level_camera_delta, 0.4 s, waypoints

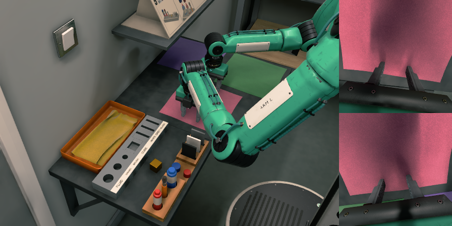R 190 936 1131, 3 100 0, -88 2 47, 50. L 100 935 961, 2 100 0, 88 -2 -48, 50. Base. Camera 947, 1 69 72, 100 -2 0

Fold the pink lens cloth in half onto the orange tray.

R504501498500502502500 L503502500501502501500 B500501500
